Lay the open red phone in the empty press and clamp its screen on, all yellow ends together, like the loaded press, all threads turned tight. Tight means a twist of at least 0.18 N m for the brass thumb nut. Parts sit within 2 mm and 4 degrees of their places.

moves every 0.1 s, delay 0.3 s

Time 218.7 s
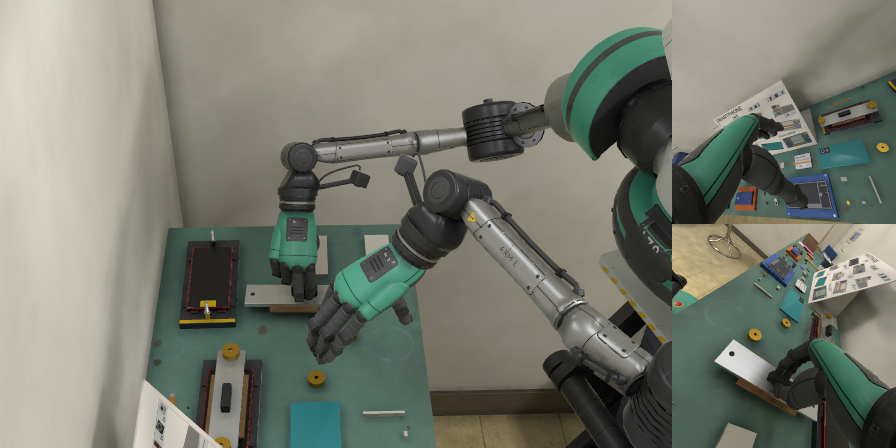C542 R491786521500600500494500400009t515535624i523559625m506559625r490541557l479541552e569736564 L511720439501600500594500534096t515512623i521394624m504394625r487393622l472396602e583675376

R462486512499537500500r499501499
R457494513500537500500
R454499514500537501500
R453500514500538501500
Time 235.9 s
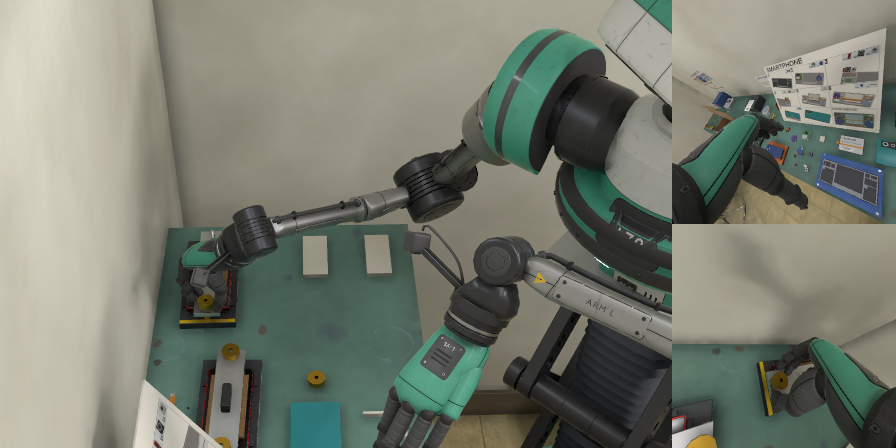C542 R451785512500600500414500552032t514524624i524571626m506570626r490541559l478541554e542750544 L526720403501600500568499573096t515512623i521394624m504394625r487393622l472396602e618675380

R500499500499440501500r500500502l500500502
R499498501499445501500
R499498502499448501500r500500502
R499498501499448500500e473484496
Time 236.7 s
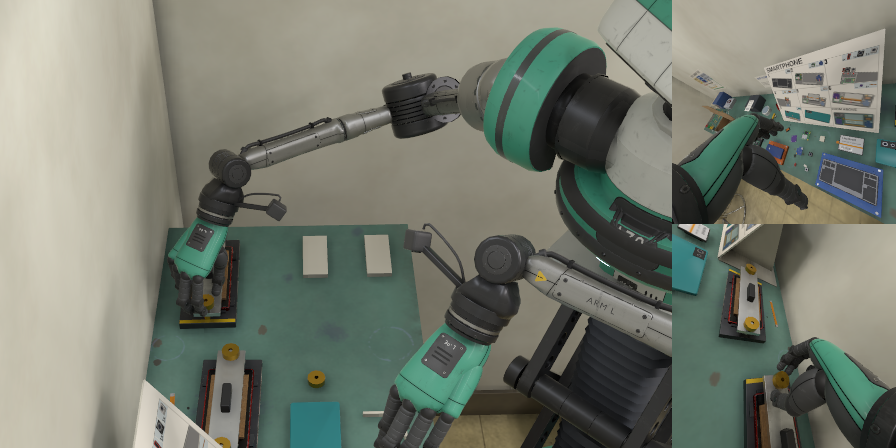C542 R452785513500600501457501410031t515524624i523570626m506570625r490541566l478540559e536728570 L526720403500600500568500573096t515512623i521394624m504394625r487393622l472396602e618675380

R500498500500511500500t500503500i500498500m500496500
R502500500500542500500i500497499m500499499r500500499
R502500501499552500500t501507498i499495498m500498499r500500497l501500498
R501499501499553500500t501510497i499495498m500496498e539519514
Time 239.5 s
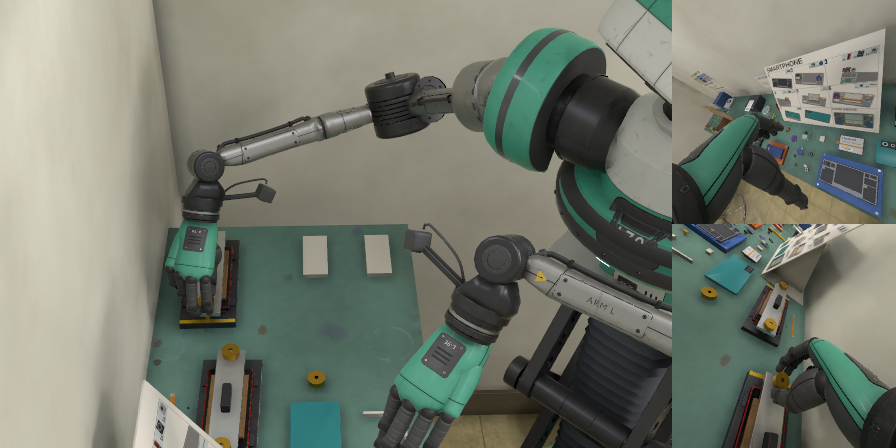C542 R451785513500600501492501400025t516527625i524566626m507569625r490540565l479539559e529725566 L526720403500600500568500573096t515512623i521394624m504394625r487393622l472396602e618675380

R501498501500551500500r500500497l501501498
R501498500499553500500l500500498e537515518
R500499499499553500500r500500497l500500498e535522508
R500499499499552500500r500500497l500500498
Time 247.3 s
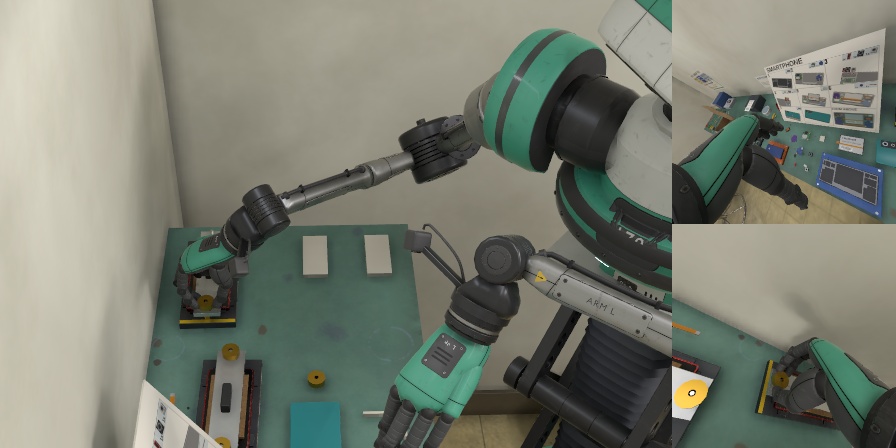C542 R451785512501600499401501517020t516530624i523565625m507566625r490541557l479541552e544743559 L526720403501600500568500573096t515512623i521394624m504394625r487393622l472396602e618675380

R501500500501458500500i500502500m500502500e513485541
R502499502501441500500i500501500
R502498502500438501500m500499500
R500498500500438501500m500499500
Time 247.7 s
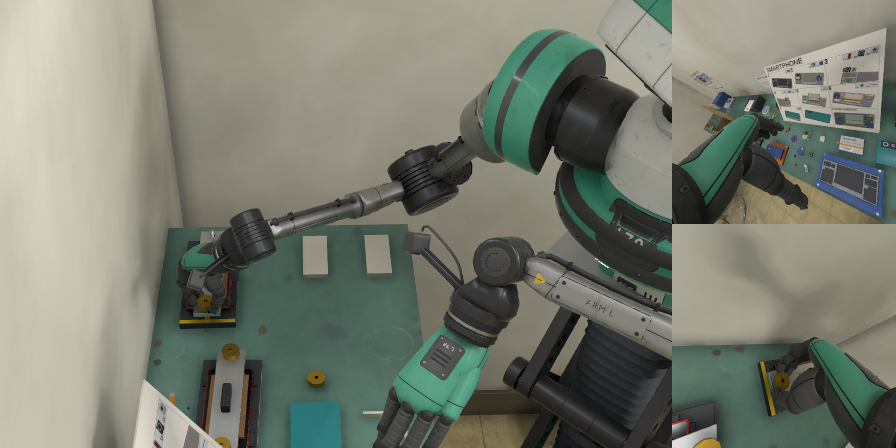C542 R451785512501600500417501555024t516528624i524566625m507568625r491541558l479541553e539748546 L526720403501600500568499573096t515512623i521394624m504394625r487393622l472396602e618675380

R500499499500441501500
R499498499499445501500
R499498500499449501500e480473511
R499498501499451501500
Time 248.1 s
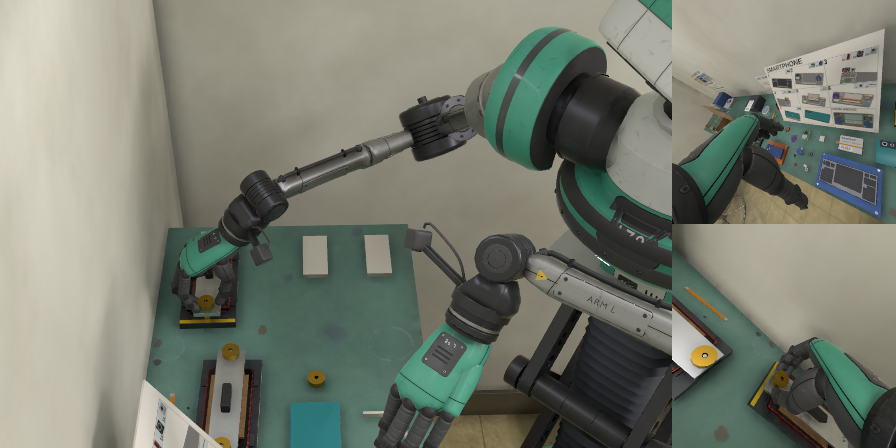C542 R451785513501600501404501471025t516528624i524567625m507568625r491541558l479541553e544737566 L526720403500600500568500573096t515512623i521394624m504394625r487393622l472396602e618675380

R499498501500451500500
R499497501500450500500t499502500i500498500m500501500r500499508l500498507
R499498500500450500500i500497500
R499499500499451500500t499499500
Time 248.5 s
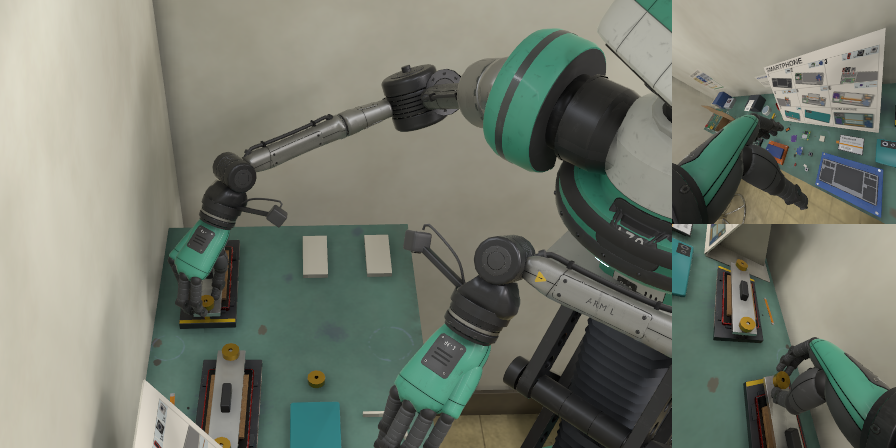C542 R451785513500600501449501414025t516528624i524567625m507568625r491541558l479541553e536725572 L526720403500600500568500573096t515512623i521394624m504394625r487393622l472396602e618675380

R499498501499465501500t500502499i500501500m500498500r499500501
Rt500507498i499499499m500496499r499501498l501501498
R500499501501497500500t501510498i499498499m499495499r500500497
Rt500507499i500498500m500498500r500500497l501501497
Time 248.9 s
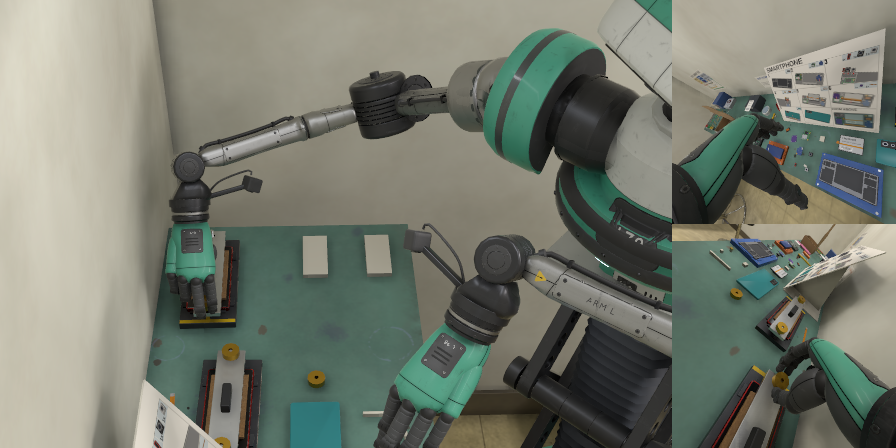C542 R451785513500600500510500400024t515528624i524565625m507569625r491540566l478538560e522722562 L526720403500600500568500573096t515512623i521394624m504394625r487393622l472396602e618675380

R500499500t500505499i500498500m500497499r500500497l501500497
Rt500506499i500496500m500496499r500500497
R501500499500514500500r500500497l500500498
R501501499500533500500t500507498r500500497l500500498
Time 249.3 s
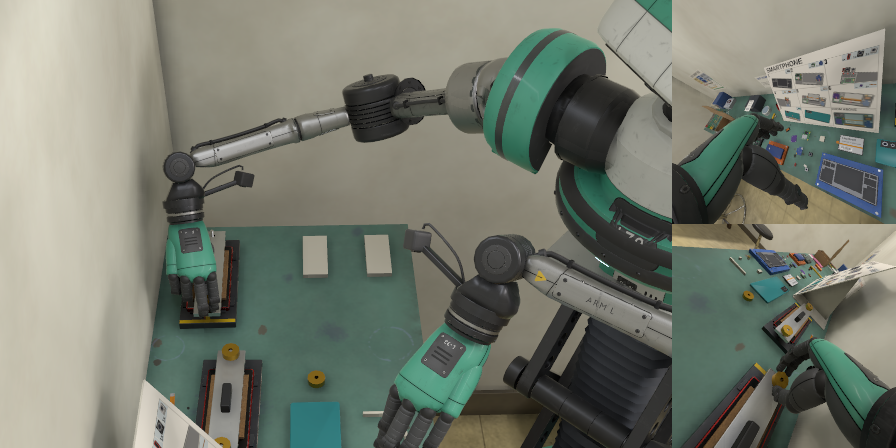C542 R451785513500600500523500403021t515530624i524566625m506567625r490540563l479540557e519721559 L526720403500600500568500573096t515512623i521394624m504394625r487393622l472396602e618675380

R501501500500546500500t501509498i499497499m500496499l500500498
R501500500499551500500t501510497i499497499r500501497l500501498e535506527
R501501499499553500500t502511497m500495498l500501498e537516517
R500501499499551500500i499496499e532519509
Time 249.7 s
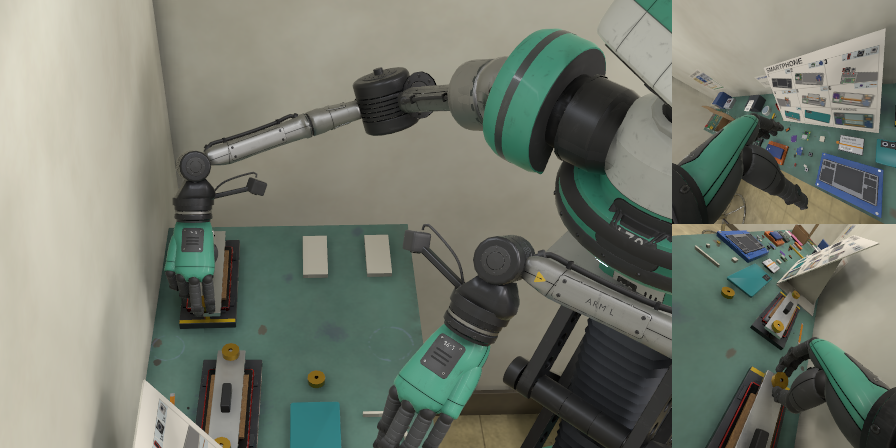C542 R451785513500600501492501400021t515530624i524565625m506566625r490540559l479540554e524721564 L526720403501600500568500573096t515512623i521394624m504394625r487393622l472396602e618675380

R500500499499549500500r500501499l500501499
R500501499499549500500l500501499
R500501499500552500500e514531481
R500501499500555500500r499501499
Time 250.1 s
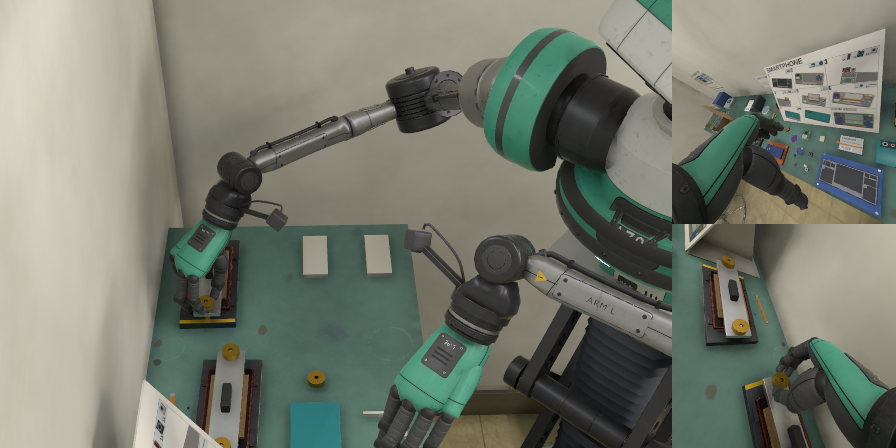C542 R451785513501600500427501432020t515531624i523565625m507566625r490541557l478541552e538726572 L526720403501600500568500573096t515512623i521394624m504394625r487393622l472396602e618675380

R499501499500559500500
R499501499500561499500t501507498i500497499m500496499
R499501500501562499500t500502500i500499500m500499500r501500500
R499501500501551499500t499500500i500501500m500501500e479513452
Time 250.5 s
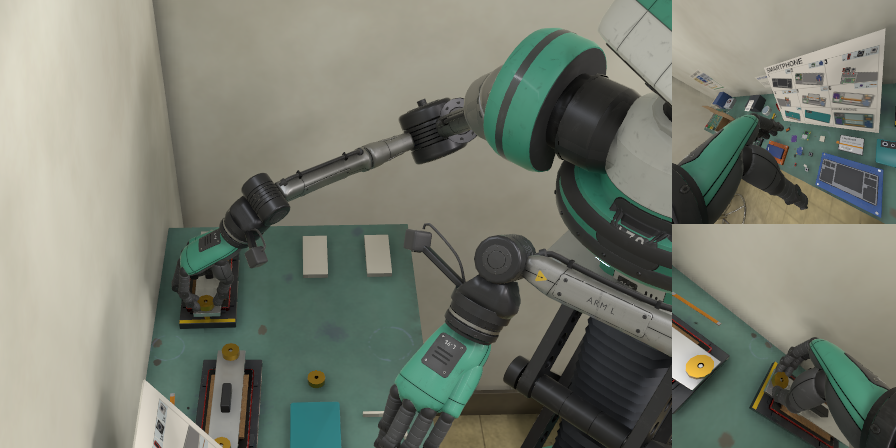C542 R451785512500600499400500502020t515531624i523565625m507566625r490542556l478541551e544738566 L526720403500600500568500573096t515512623i521394624m504394625r487393622l472396602e618675380

R500501500501508500500t500499500i500502500m500502500
R501501500501464500500t501499500i500503500m500503500
R502500501501442500500
R502498501501438500500m499500500
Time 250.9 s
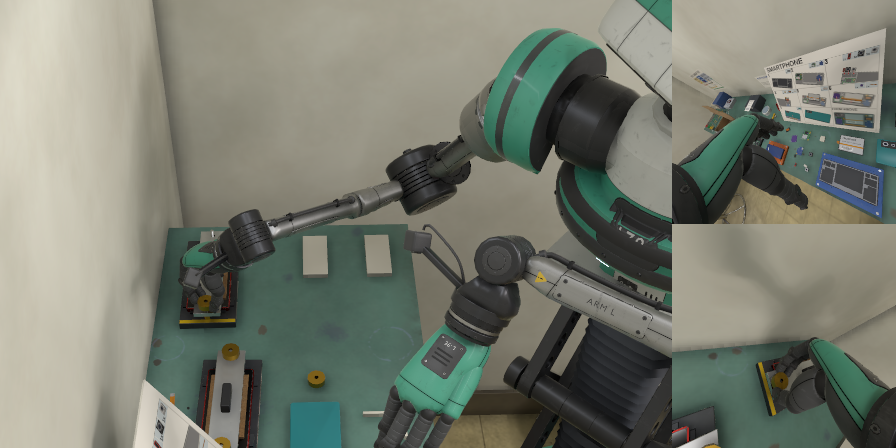C542 R451785512500600499428500569023t514529624i524565625m507567625r491542556l478542551e538748546 L526720403500600500568500573096t515512623i521394624m504394625r487393622l472396602e618675380

R501499500501439500500t499500499m500499500
R500499499500440500500t499499500r500499501l500500501
R500499500500445500500
R499498501499450501500t500499500r500499502l500499501
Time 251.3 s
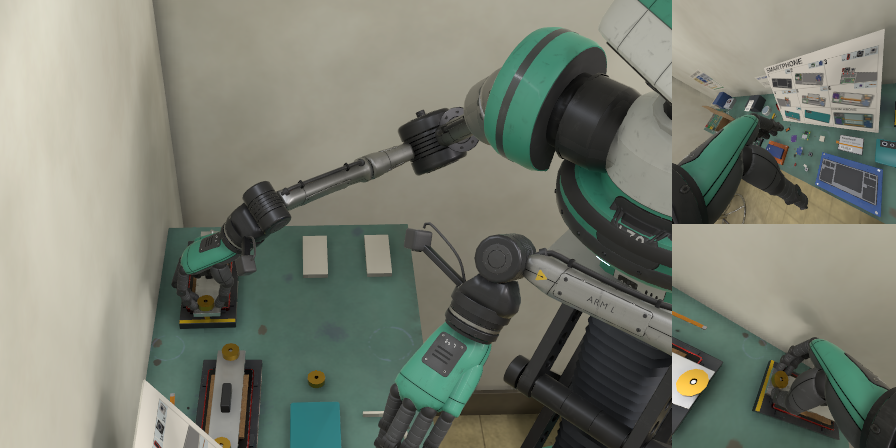C542 R451785513501600500400501497026t516527624i524568625m506569625r491542556l478542551e544741562 L526720403500600500568500573096t515512623i521394624m504394625r487393622l472396602e618675380

R499499501499452501500
R499499501499451500500
R499498500500450500500t500501500i500498500m500499500r499499508l501498507
R499498500500450500500t500504500i500496500m500496500
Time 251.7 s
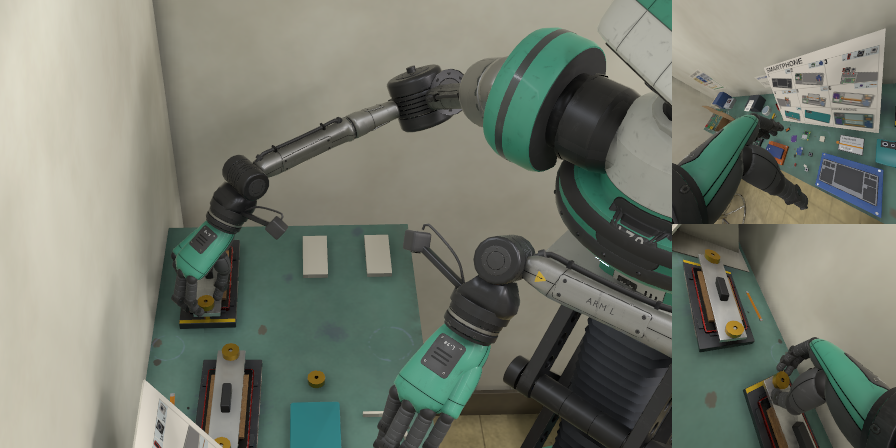C542 R451785513501600501431501428027t515526624i524568625m507568625r491541558l478541552e539726573 L526720403500600500568500573096t515512623i521394624m504394625r487393622l472396602e618675380

R499499500500451500500i500496500
R499498501499469500500t500499500i500501500m499500500
R500498500499506500500t500503499i500499499m500499499r500501500
R501500500500536500500t500508498i499497499m500498499r500500497l500501498
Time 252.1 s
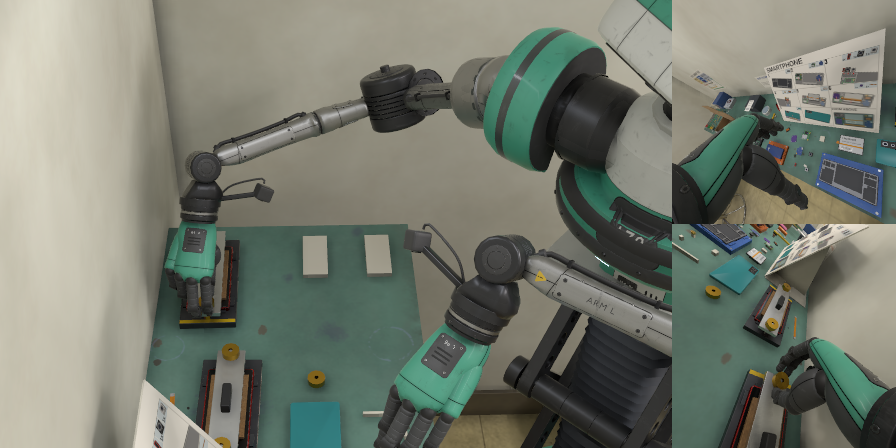C542 R451785513500600501496501400023t515528624i524566625m507567625r490540565l479539558e527722566 L526720403500600500568500573096t515512623i521394624m504394625r487393622l472396602e618675380

R502500500500548500500t500507498l501500497
R501499500499550500500t502507498m500497499r500500497l501501497e532503525
R501500499499549500500t503507498i499496499m499496498r500500497l501501498e531513515
R501500499499547500500m499495498r500500497l500500498e527519506
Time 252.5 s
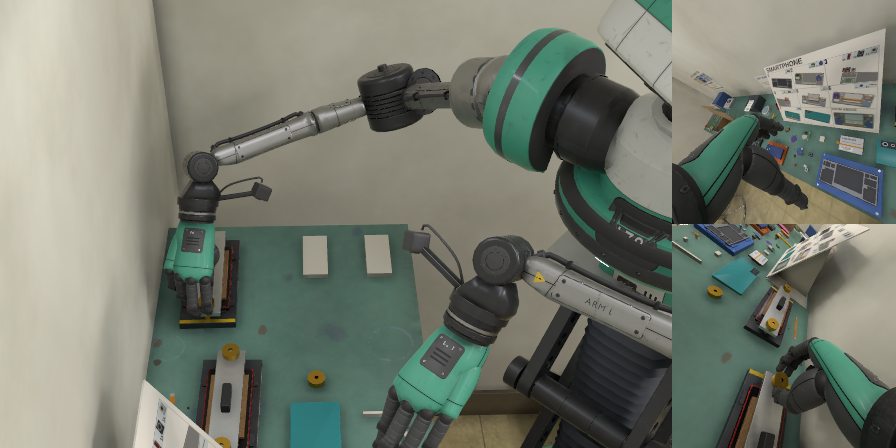C542 R451785513501600501489501401022t514529624i524566625m506566625r490540565l479539559e526721566 L526720403501600500568499573096t515512623i521394624m504394625r487393622l472396602e618675380

R501500499500546500500t503508499i499494499m500494499r500500497l500500498
R501500499500549501500m500495499r500500497l500500498
R500500499500553501500r500501497l500501498
R500500499500557500500l500501498
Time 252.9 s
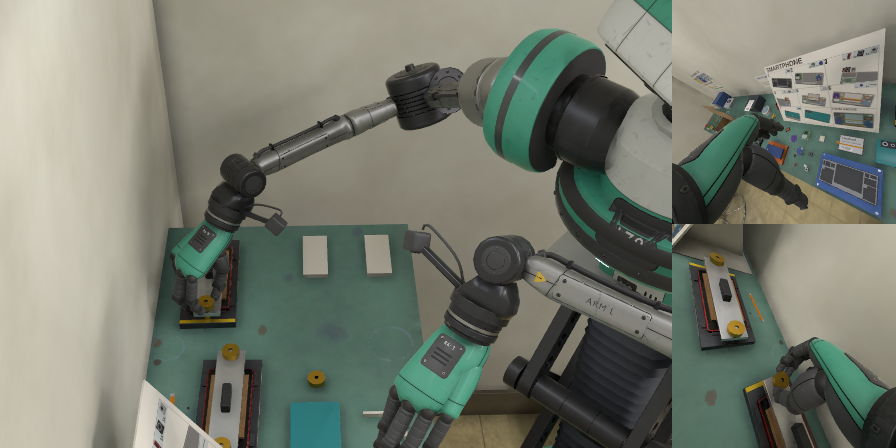C542 R451785513501600500422501438021t514530623i523566625m506566624r490540561l479540555e538725573 L526720403501600500568499573096t515512623i521394624m504394625r487393622l472396602e618675380

R499500499500560500500
R499501499500562500500t501504499i500497499m500497499
R499501499501562499500t499500500i500501500m500501500r500499501l500499501
R500500499501536499500t499500500m500502500
